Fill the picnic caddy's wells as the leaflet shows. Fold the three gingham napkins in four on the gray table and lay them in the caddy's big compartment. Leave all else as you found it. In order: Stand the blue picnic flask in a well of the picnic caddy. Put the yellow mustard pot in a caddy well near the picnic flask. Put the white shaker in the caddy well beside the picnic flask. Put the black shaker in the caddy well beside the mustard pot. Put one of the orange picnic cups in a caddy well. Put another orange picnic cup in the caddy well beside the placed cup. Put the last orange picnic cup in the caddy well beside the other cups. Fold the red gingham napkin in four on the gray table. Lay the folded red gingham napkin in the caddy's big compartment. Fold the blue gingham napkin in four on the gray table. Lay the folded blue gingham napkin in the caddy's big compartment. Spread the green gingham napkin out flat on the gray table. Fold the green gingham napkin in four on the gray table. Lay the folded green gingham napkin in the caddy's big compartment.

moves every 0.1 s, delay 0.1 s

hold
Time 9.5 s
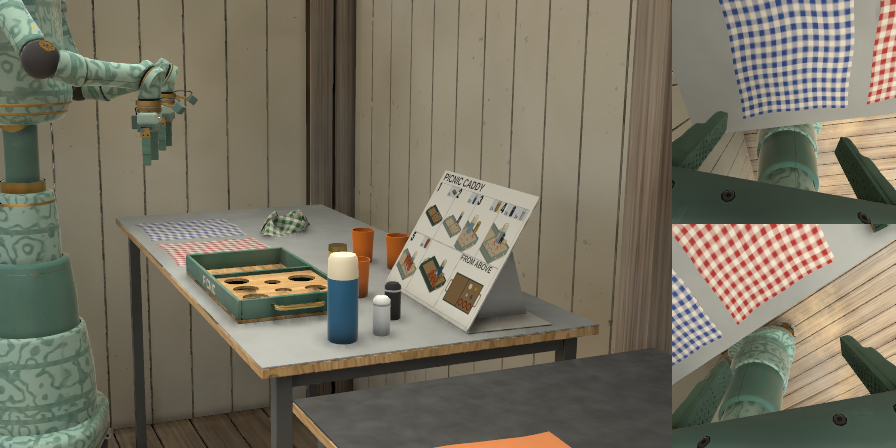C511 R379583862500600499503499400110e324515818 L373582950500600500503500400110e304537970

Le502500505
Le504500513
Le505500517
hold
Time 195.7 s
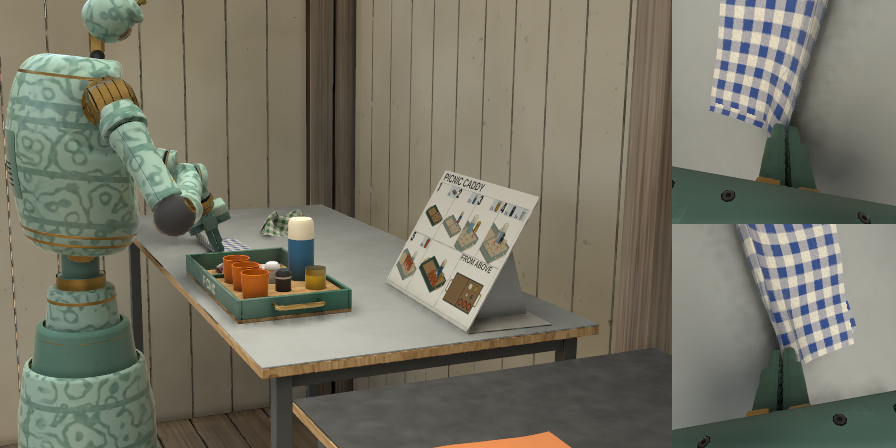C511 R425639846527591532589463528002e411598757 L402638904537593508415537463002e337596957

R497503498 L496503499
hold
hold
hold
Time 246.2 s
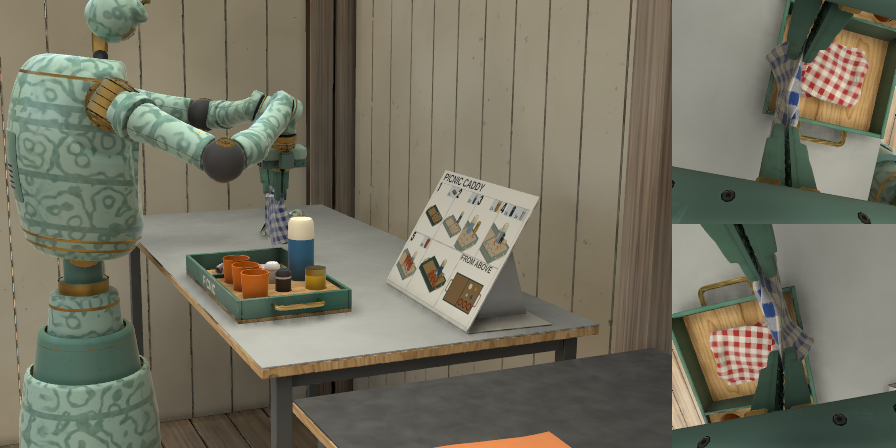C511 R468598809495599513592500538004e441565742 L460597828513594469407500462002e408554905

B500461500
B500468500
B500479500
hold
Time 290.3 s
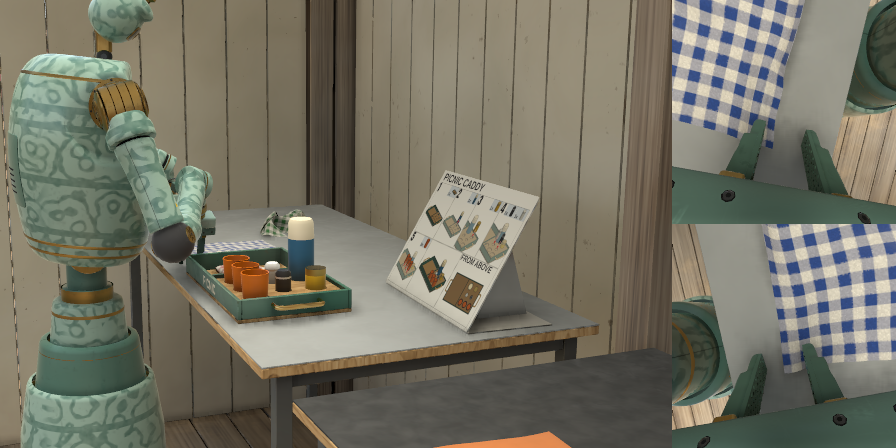C511 R408641829489595529592500538038e413610745 L385640884511595471407500462038e330563947

R505477502 L505477502
R506478502 L506478501
R503487501 L504486501
R501495500500500500503 L501495500500500500503
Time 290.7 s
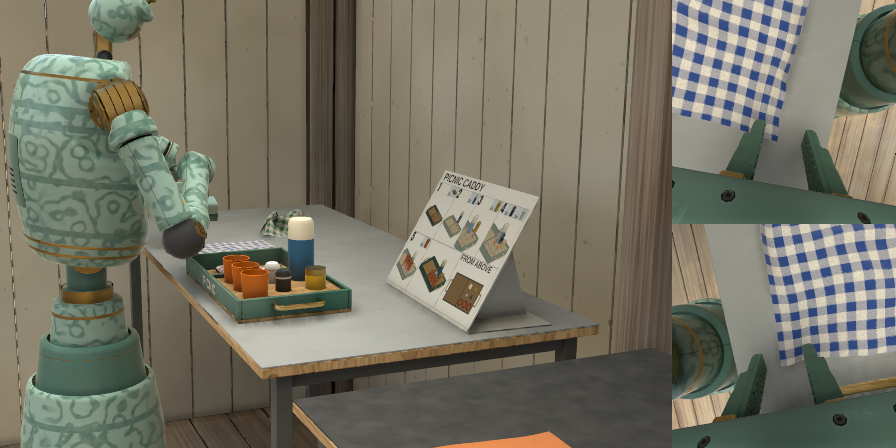C511 R410632830489595529592499538038e418609748 L387631885512595471407500462038e330560948

hold
hold
R500500500
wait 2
R504499502499500500500 L504499502501500500500
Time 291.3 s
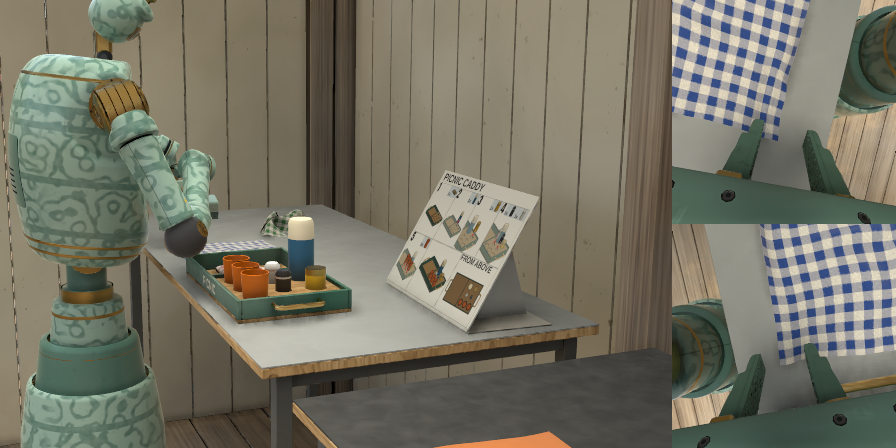C511 R410632830489595529592500538041e419608749 L387631885511595471407500462041e330559948

R510498504498500500503 L510498504502500500503
R518497506497500499500 L518497506502500501500
R524497508496500498500e514493513 L524497508503500501500
R528497509496500498500e516492516 L528497510504500502500
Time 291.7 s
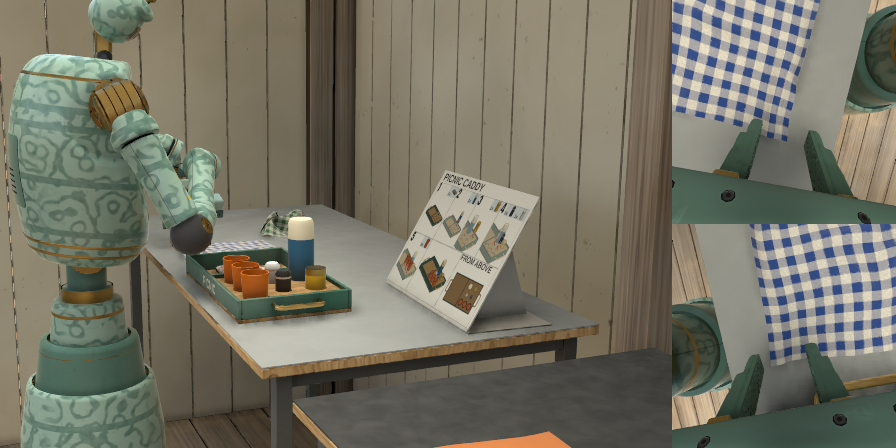C511 R414631832489596526592500538044e423607752 L392630886511596473407500462044e333561948

R530497509495500498500e518490516 L530497511505500502500
R528497509495500498500e517490515 L529497510504500501500
R526498508496500498503e513491514 L526498509504500501503
R522500507497500498500 L522500507504500501500
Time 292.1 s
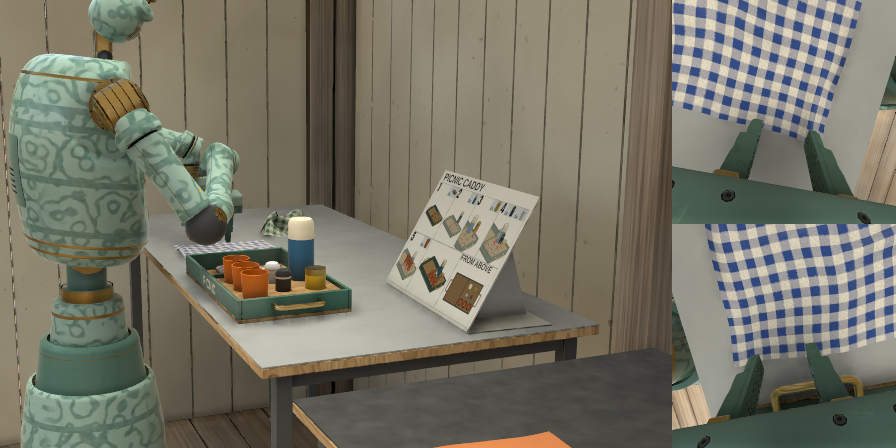C511 R428630837492598519592500538044e431602760 L405629892508597479407500462044e346564947

R520502506497500498500 L521502507503500501500
R519504505497500498500 L520504507503500501500
R518505505497500499500 L520505506503500501500
R516506505497500499500 L518506505503500500500
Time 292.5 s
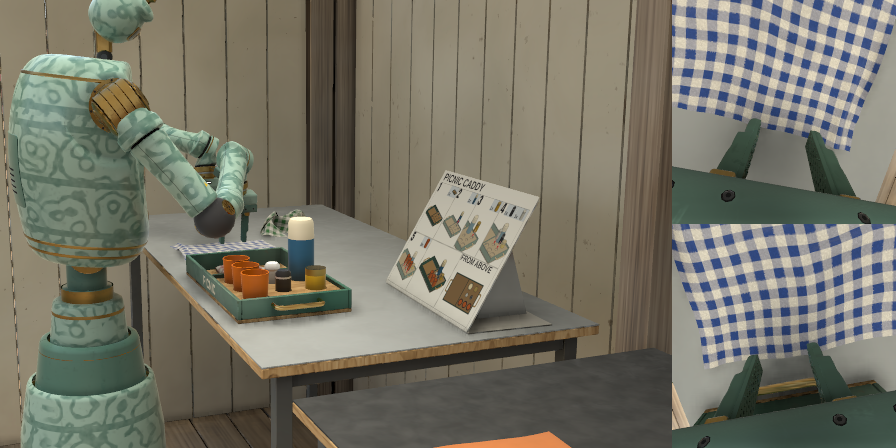C511 R435631839494599514592500538047e433600763 L413630894506598483407499462047e352566946

R514506505497500498500 L516506505502500500500
R511504503 L512505504502500500500
R507502502499500499500 L508503502
R503501500
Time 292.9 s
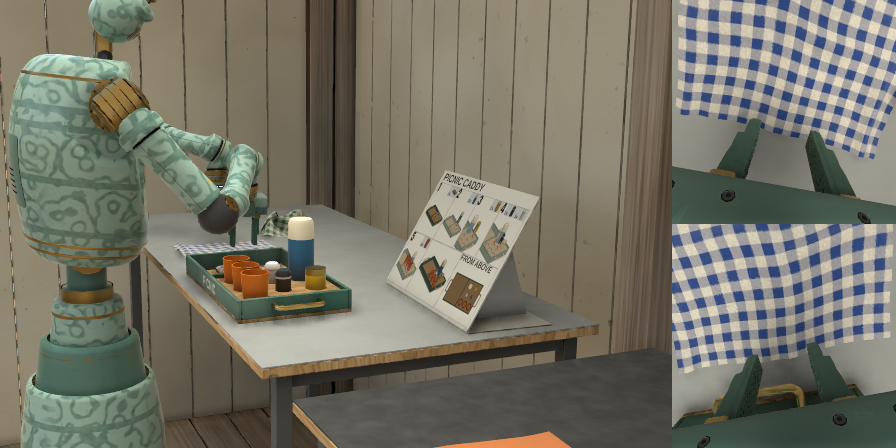C511 R442633841496599510592500538047e434599767 L420633896505599486407500462047e358568944

hold
hold
hold
R499503500 L500503500
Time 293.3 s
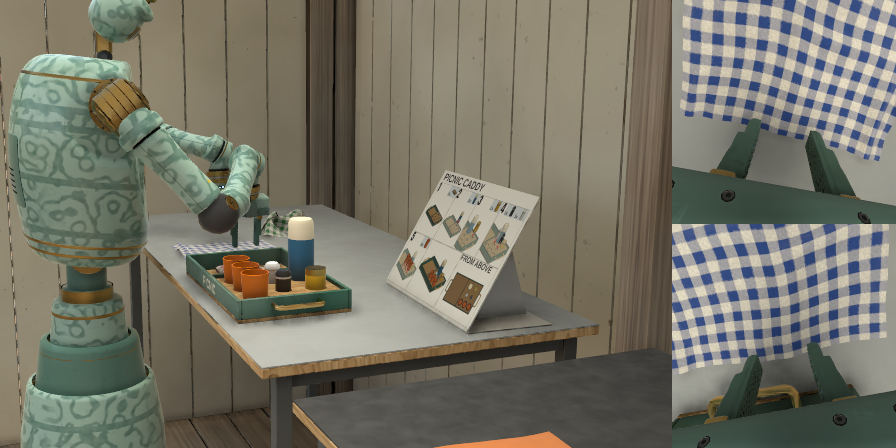C511 R443634841496599510592500538047e435599767 L421633897506599487407500462047e358568944

R498507499e493506501 L499507500
R497511499 L498511499
R497513498 L498513499
R497514498 L499513499
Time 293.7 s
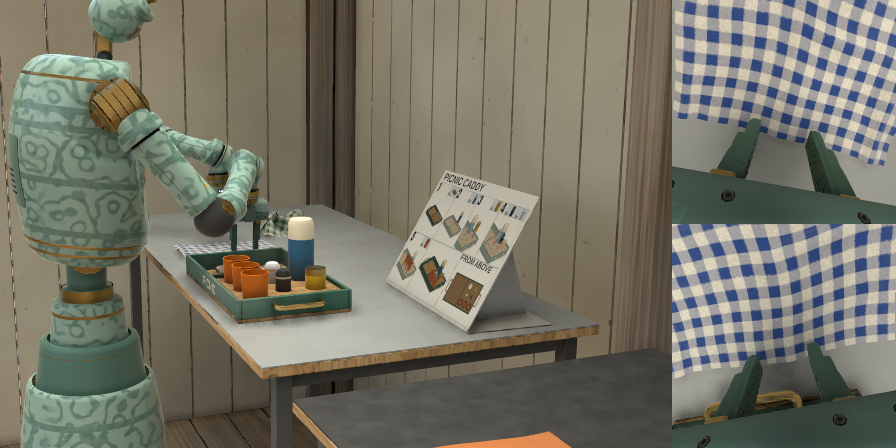C511 R442637841496599510592500538047e432601767 L421636897506599487407500462047e358570943

R498512498 L499511499
R499510499 L499509499
R499508500 L499508499
R500506500 L500506500
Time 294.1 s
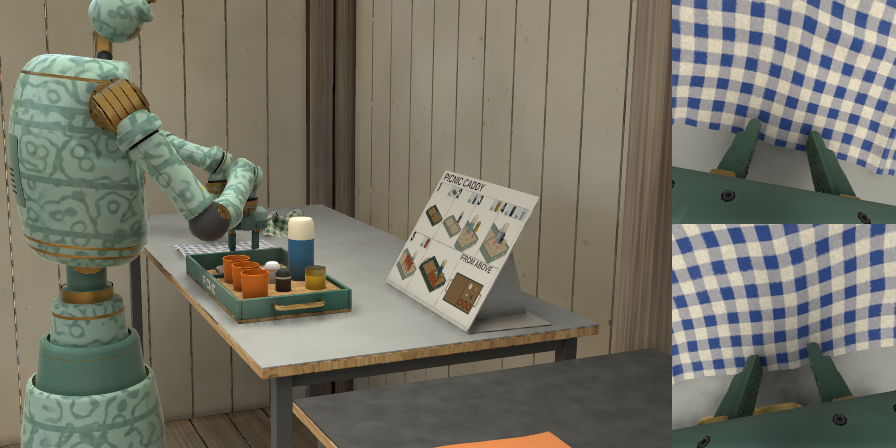C511 R441643840496599510592500538047e430603766 L420641896505599487407500462047e358572942

R500505500 L500505500
R500503500 L500503500
R499502500 L500502500
R499502500500500500497
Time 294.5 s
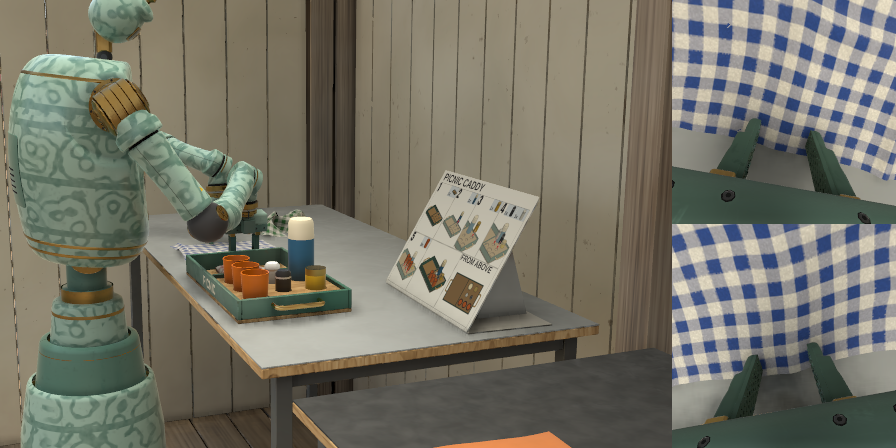C511 R441644840496599510592500538047e429603766 L421643896506599487407500462047e358573941

L499501500500500500497
hold
hold
L500501500
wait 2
R500502500500501500495 L500501500500500501495
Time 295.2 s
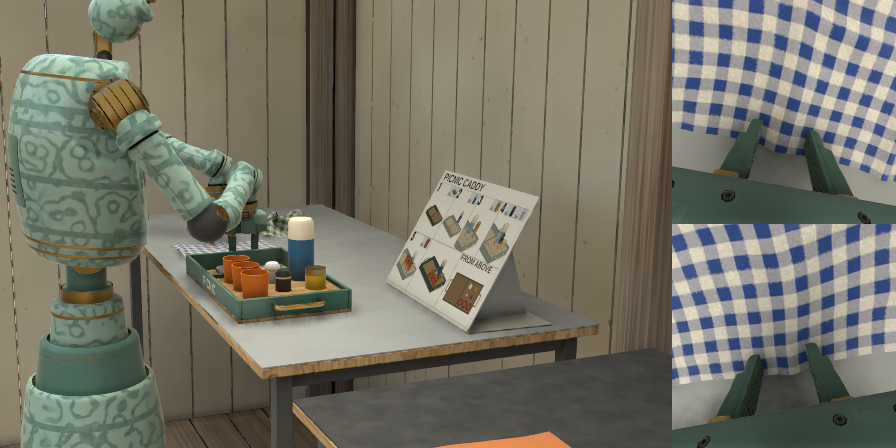C511 R441644840496599510592500538044e429603766 L421643896506599487407500462044e358573941

hold
hold
hold
R500502500500500500493 L499501500500500500494
hold
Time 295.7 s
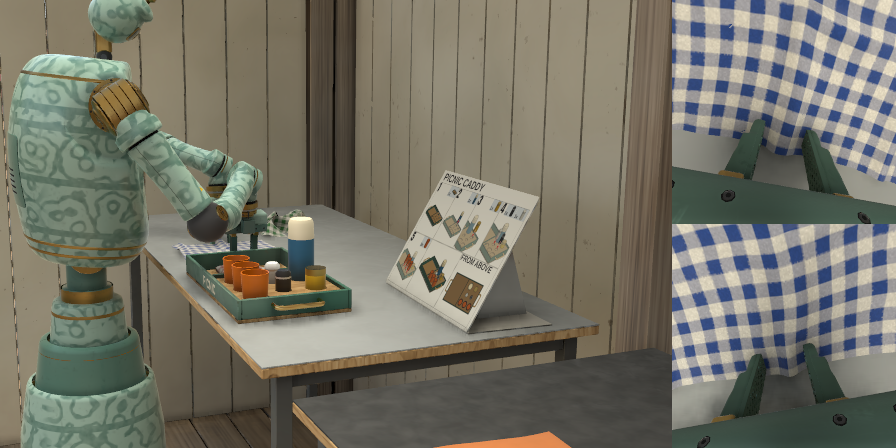C511 R441644840496599510593500538040e429603766 L421643896505599487407500462039e358573941

hold
hold
R500502499500500500495 L499501500500500500494
hold
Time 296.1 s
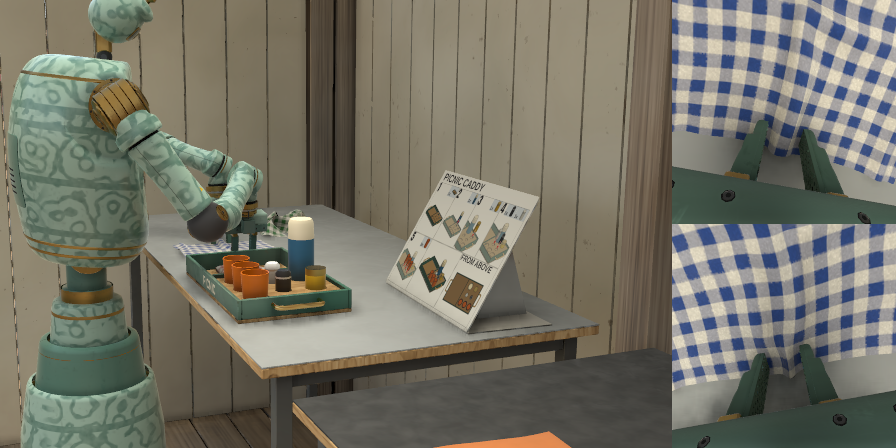C511 R441644840496599510593500538028e429603766 L421643896506599487407500462027e358573941

hold
L500501500
R500502500500500500493 L500501500500500501494
hold
hold
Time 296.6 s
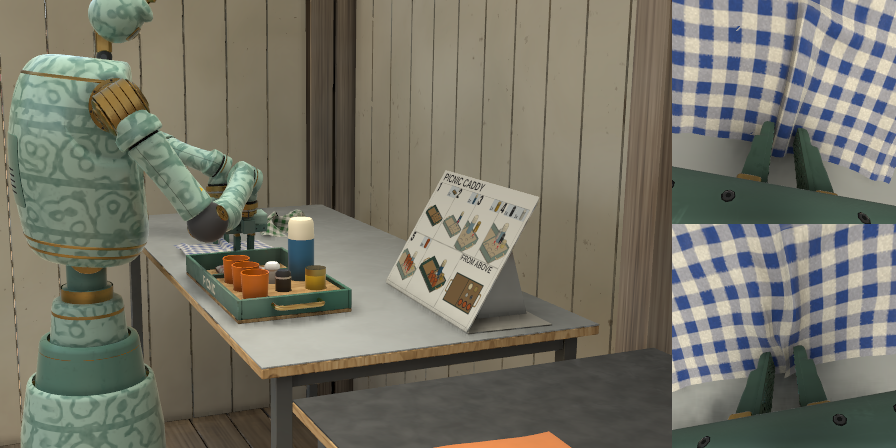C511 R441644840496599510593500538021e429603766 L421643896505599487407500462021e358573941

hold
R500502499500500500494 L499501500500500500493
hold
hold
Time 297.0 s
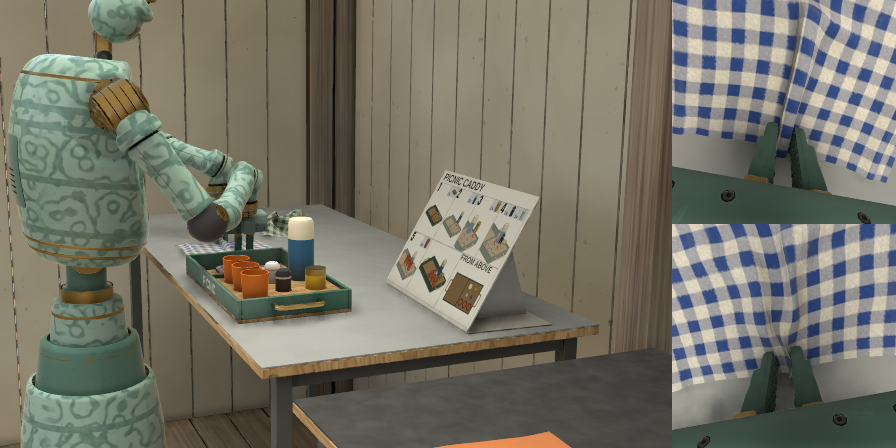C511 R441644840496599510593500538016e429603766 L421643896505599487407500463015e358573941

hold
R500502500500500500495 L500501500500500500496
hold
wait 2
R500502499500500500496 L500501500500500500495
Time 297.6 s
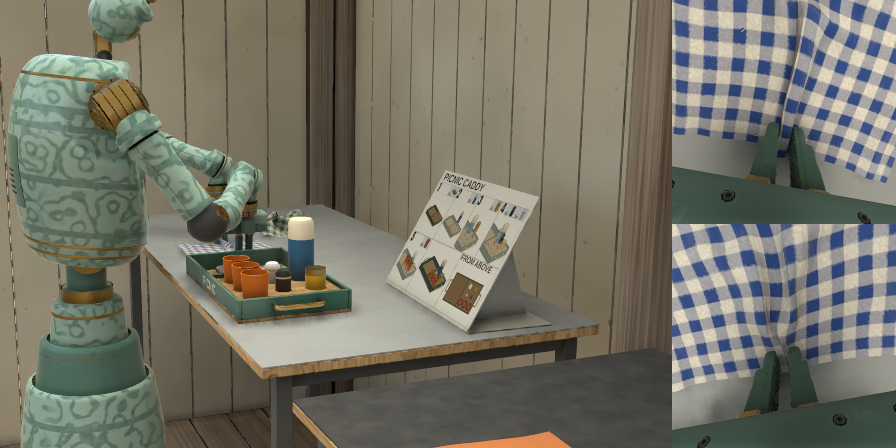C511 R441644840496599510593500538012e429603766 L421643896506599487407500463013e358573941

hold
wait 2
L499501500500499500494
hold
hold
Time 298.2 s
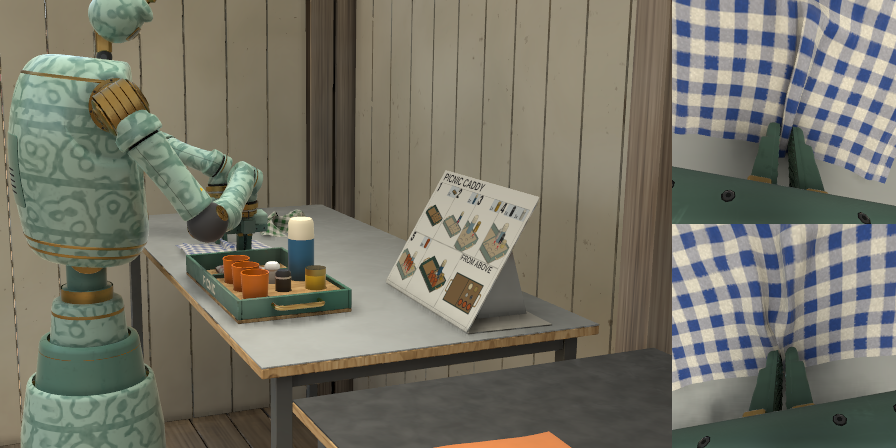C511 R441644840496599510593500538006e429603766 L421643896506599487407501462011e358573941

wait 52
R499501499 L500500500
R499500499 L500499500
R499499500499500500495 L500498500
R500496500 L500495500
R501492500 L500492501
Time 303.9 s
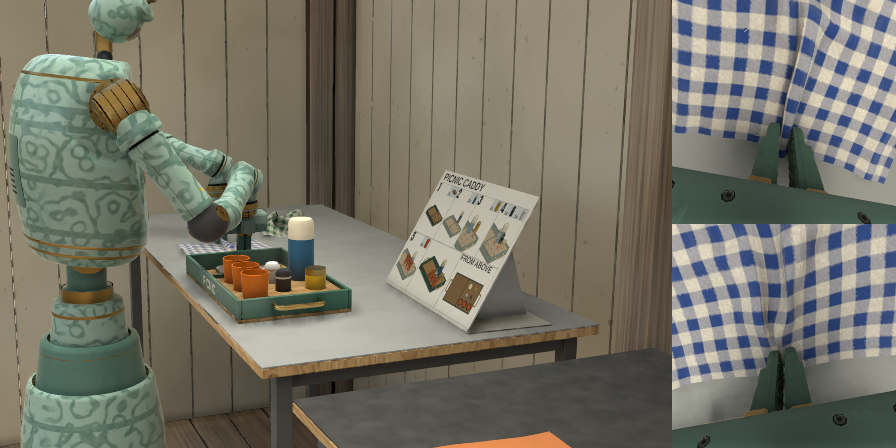C511 R441644840496599510593500538002e429603766 L421643896506599487408500462011e358573941

R502488500 L501488501
R503486501 L503486500
R503484502 L503484500
R504483502e507494504 L503483501
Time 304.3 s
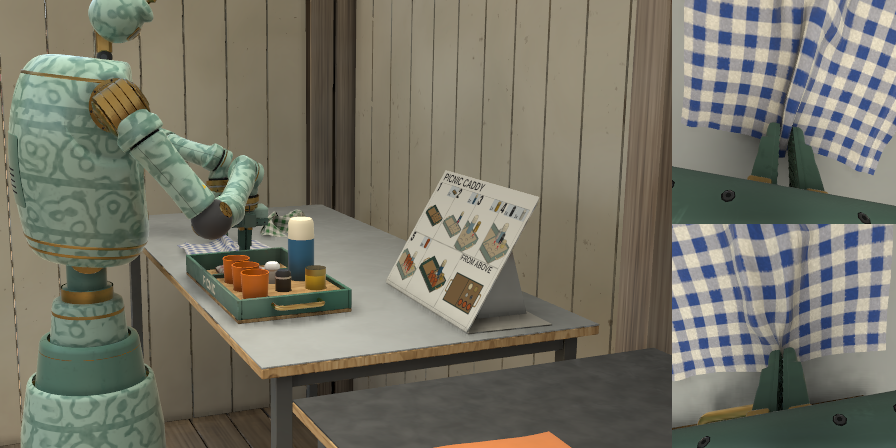C511 R442640841496599509593500538002e431602767 L421638897506599487408501462011e358571942

R505482501e507493504 L504482502
R505482502 L504482502
R506482503 L505482502
R507481503 L507481502
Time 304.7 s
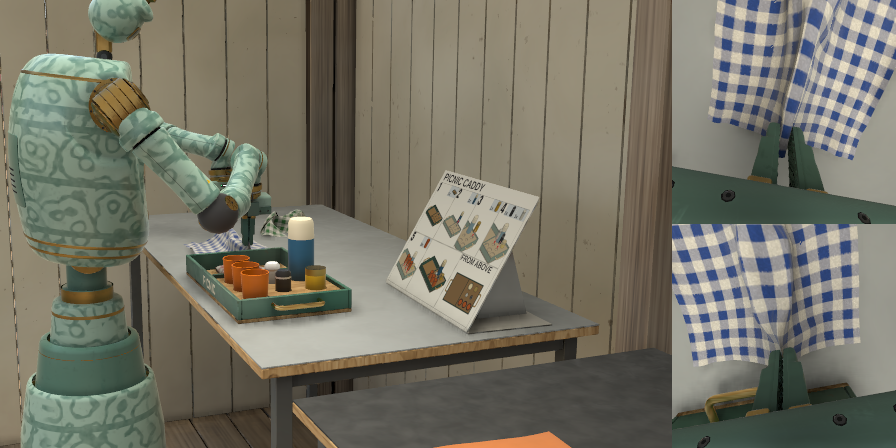C511 R444631842496599509593500538002e436597769 L423630897506599487408501462011e360567944

R509479503 L509479503
R511478503 L510478504
R513477504 L511477504
R513477505 L512477504
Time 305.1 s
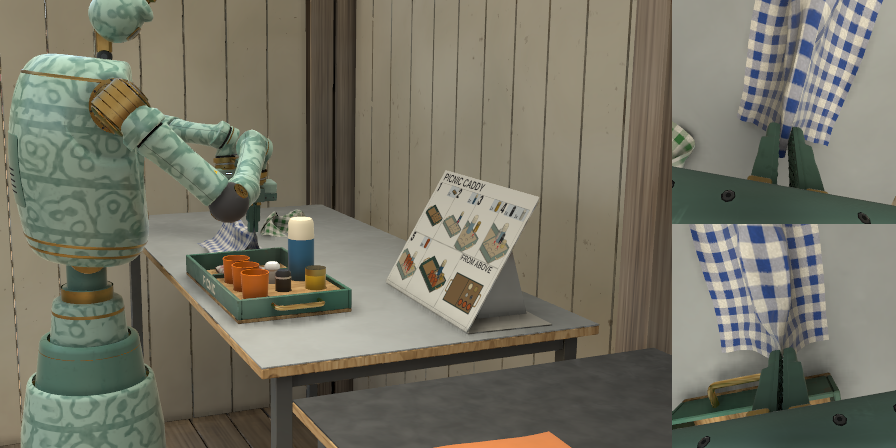C511 R448623843496599509593500538002e441592770 L426622899506599487408501462011e362564944

R513478505e511485508 L512478505
R512479505 L512479505
R511481504 L511481504
R510484503 L509484503
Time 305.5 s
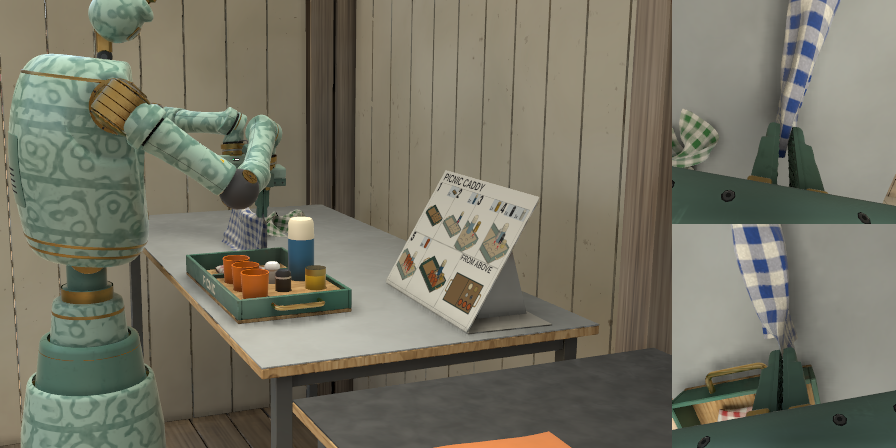C511 R454614845496599509593501538002e446585773 L431613901506599487408500462011e366559944

R507489502 L506489502
R504493502 L504493502
R501496501 L502496501
hold
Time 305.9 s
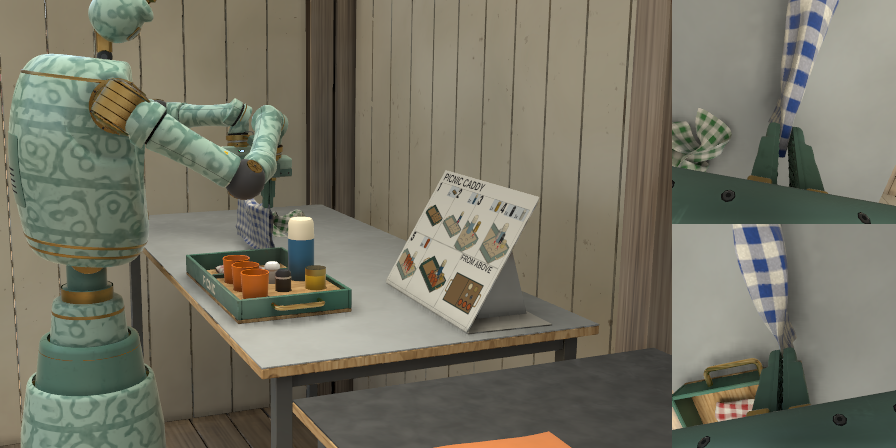C511 R457609846496599509593501538002e449580775 L435608902506599487408500462011e368557944

hold
hold
R500500500
hold
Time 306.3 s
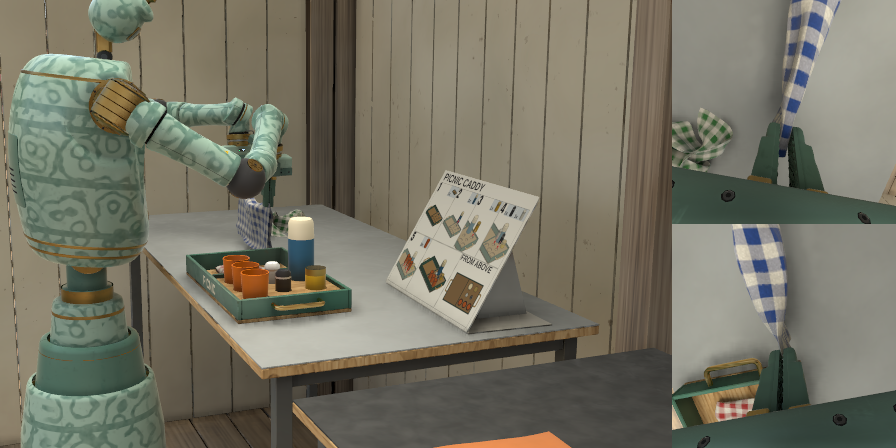C511 R457609847496599509593500538002e449580775 L435608902506599487408500462011e368557944

hold
hold
hold
hold
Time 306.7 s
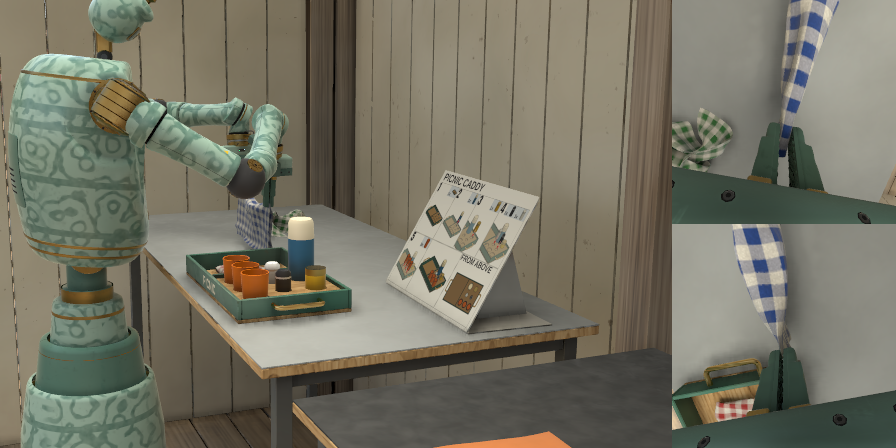C511 R457609847496599509593500538002e449580775 L435608902506599487408500462011e368557944

hold
hold
hold
hold
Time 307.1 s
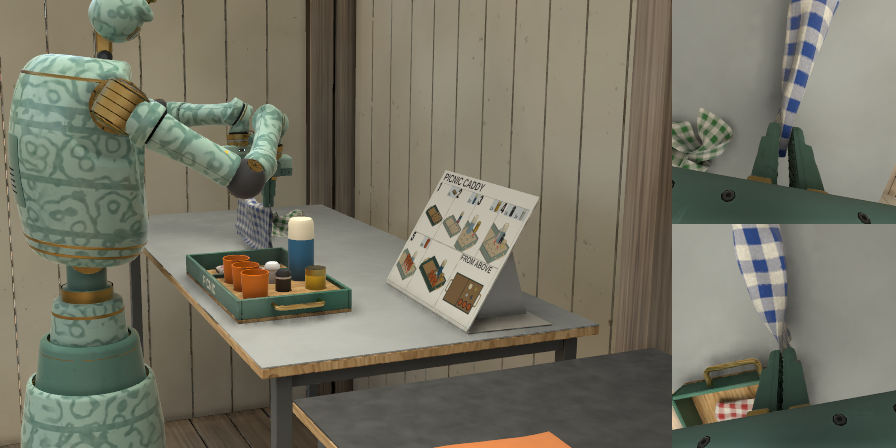C511 R457609847496599509593500538002e449580775 L435608902506599487408500462011e368557944

hold
hold
hold
R497502499500500499500 L497502499
R494505497501500499500 L494505497
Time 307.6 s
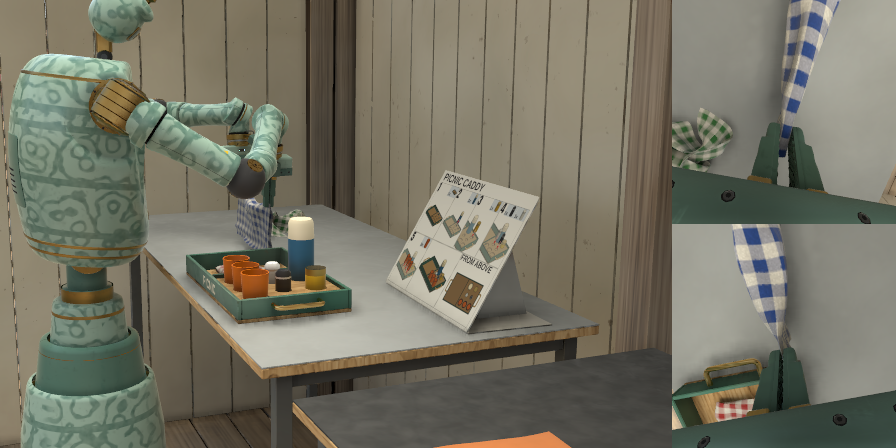C511 R457609847496599509593500538002e449580775 L435608902506599487408500462011e368557944

R490508496501500498500 L490509496500500498500
R487511495501500498500 L487513495501500497500
R485514494501500497500e489517492 L485515494501500497500
R484515493501500497500e487519491 L484515493501500497500
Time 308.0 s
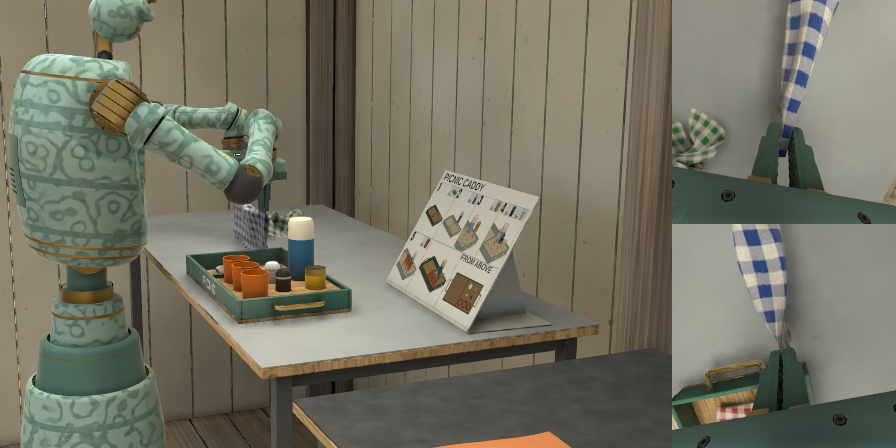C511 R453612845498599511593497538002e447584773 L431611901508599488408503462011e365559945

R483516493501501496500 L483516493502499496500
R482517493502501494500 L481517493502499495500
R481519492503501493500 L480519492503499494500
R479520491503501493500 L479520491503499493500
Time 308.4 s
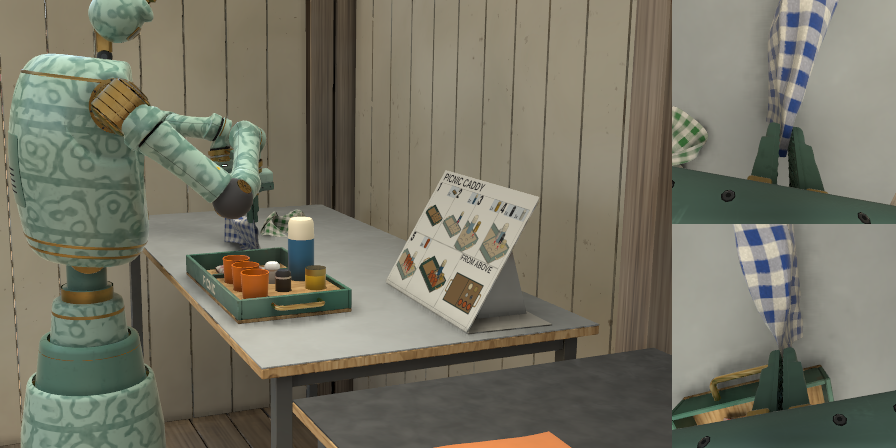C511 R446619842505599513593491537002e442592768 L424619898514599491408509461011e358562946

R479520491503501492500 L479519492503499492500
R480519493503501492500 L480519492503499492500
R481519493503501492500e476519487 L480519493503499492500
R482519492503501492500e477517486 L481518493503499492500
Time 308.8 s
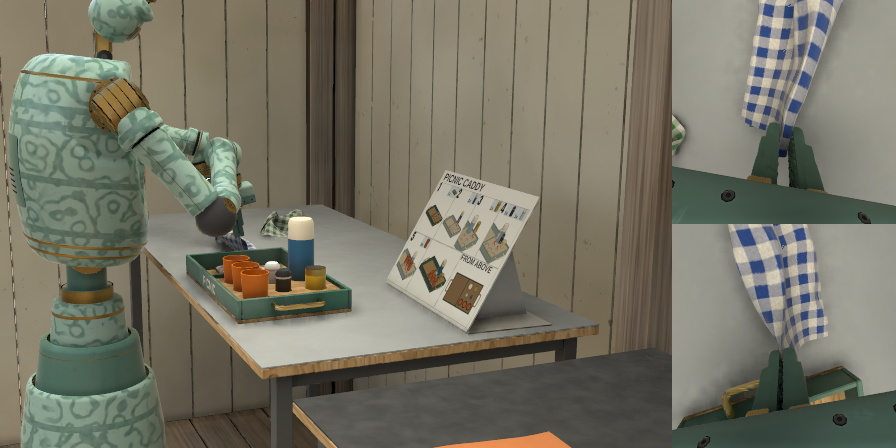C511 R438628839516597518591478535002e433600762 L416627894525597496411521460011e349566946

R482518492503501492500e480513485 L482517493503499492500
R483516493503500493500e484510486 L483516493503499493500
R485514494502500494500e487507488 L485514494503499494500
R488511495502500496500 L488511495502499496500
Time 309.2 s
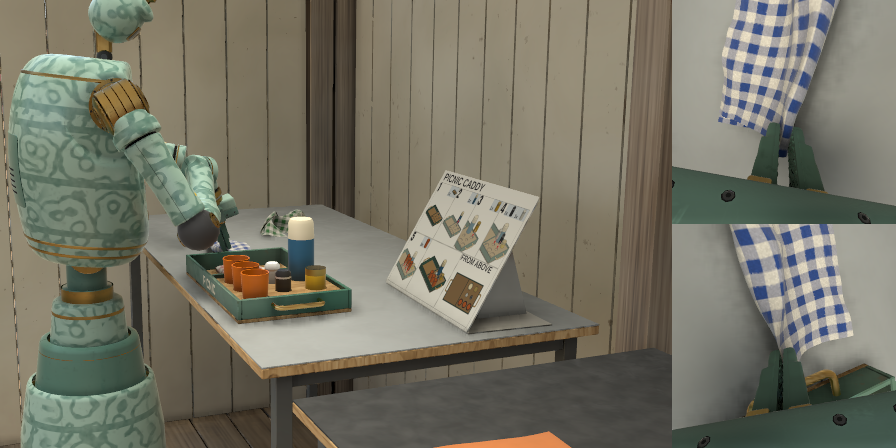C511 R430636836527594522588467533002e424606756 L408635891536593500414533460011e342570945

R491508497 L491509496
R494507497 L494506497
R496505498 L495504498
R497503498 L496503499
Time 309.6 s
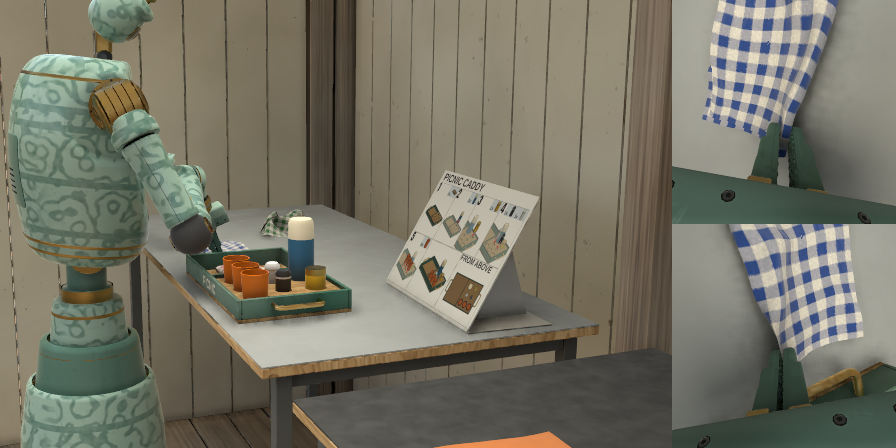C511 R426640834530592524587463532002e421608753 L404639889539592502416537460011e339573944

hold
hold
hold
R498499500 L498499499
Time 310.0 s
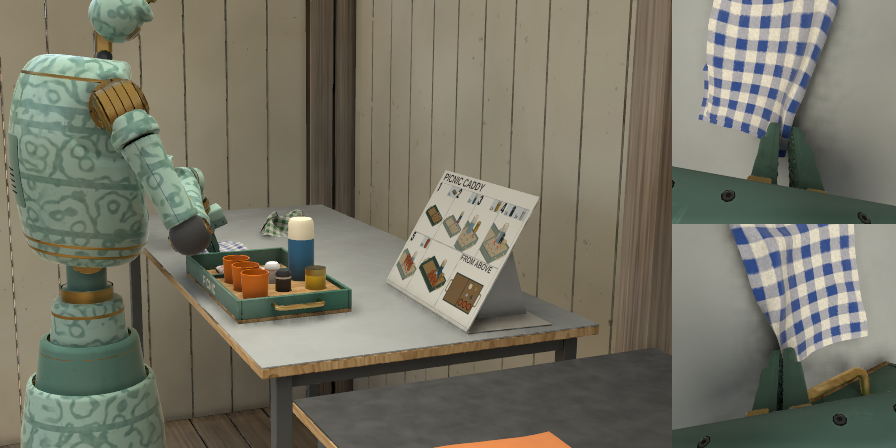C511 R425641833530592523587463532002e421608752 L403640889539592502416537460011e338573944

R496499499499500501526 L496499498500500501517
R495499498499500502500 L495499498499500502500
R495498498499500503526 L495498497498501503508
R493497497498500505500 L493497497498501505500
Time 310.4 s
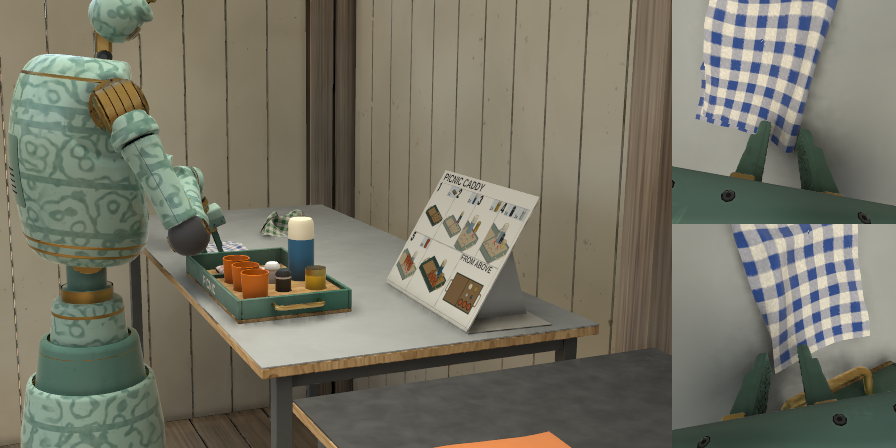C511 R424640833529593523588465532033e420608752 L401639888537593501415535460033e338573944

R490496496497499507500 L491496497497501507500
R490495496496499509500 L490494496496501509500
R491493496496499510500 L491493496496502511500
R494490498496499511500 L495491498496502511500
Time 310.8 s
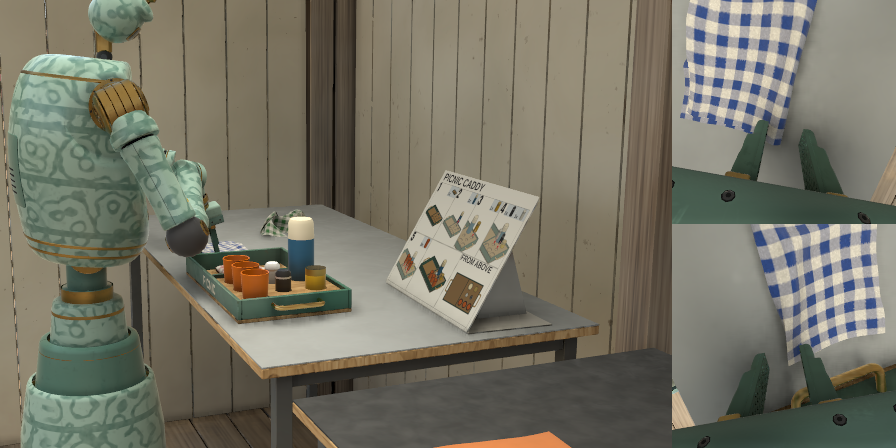C511 R420638831518597518591477535033e419609754 L398637887527596496411523460033e339571945

R498488499496499510503 L498488499496501510503
R500486500496499510500e524487510 L499486500496501510500
R500484500496499509500e533480508 L500485500496502510500
R500487499496499508500 L501487500497501507500
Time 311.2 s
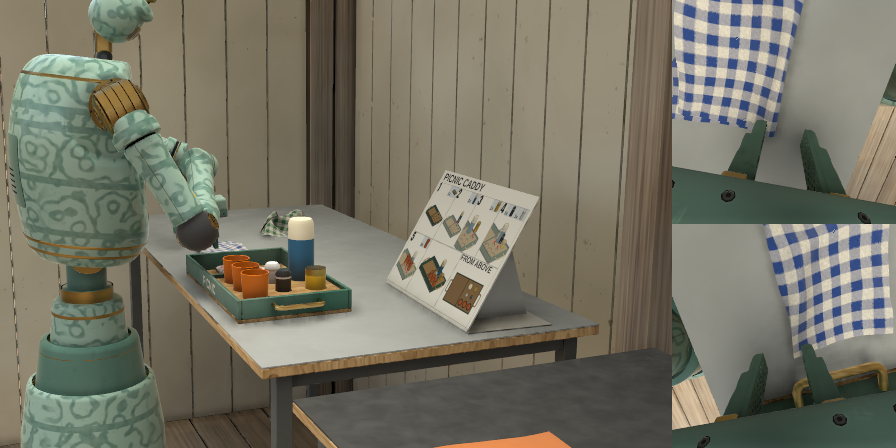C511 R419633831503599513593493537036e424607757 L396632887512599490408507461036e343568946

R500491499497499506500 L501490499498501505500
R500495499 L499494499
R500498500
hold
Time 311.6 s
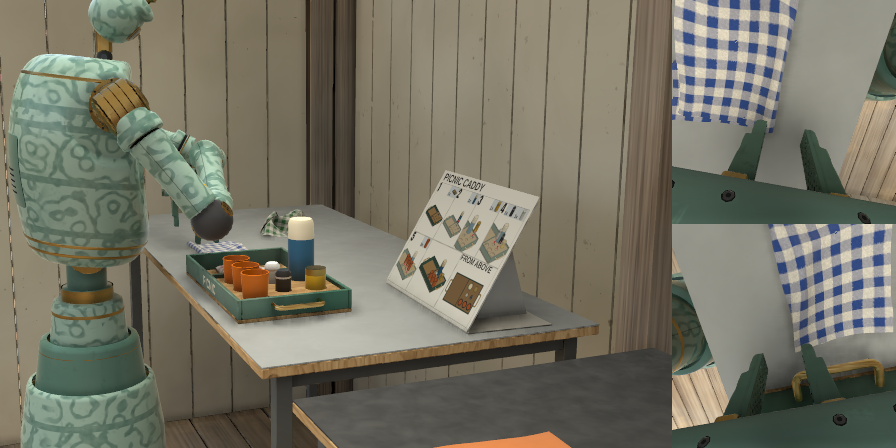C511 R419630831496599509593500538036e432601759 L397629886505599487407500463036e346566947

L500500500
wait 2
R501502500 L501502500
R503505501 L502506501
R505509502 L504510503
